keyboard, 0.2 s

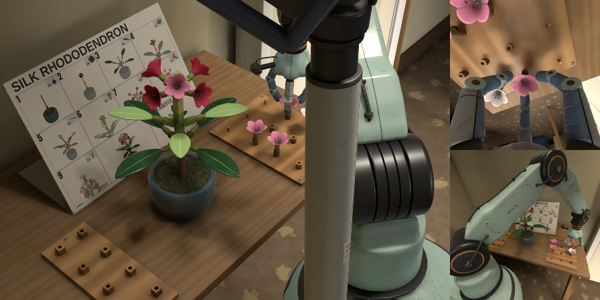R 152 953 1250, 0 100 0, 15 0 99, 45, tips 0 -31 146, 26 15 146, -26 15 146. Base. Camera 1016, 0 66 75, 100 0 0

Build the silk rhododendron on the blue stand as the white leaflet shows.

> f7 x6 thumb 0 2 -1 index -3 -2 -1 middle 3 -2 -1
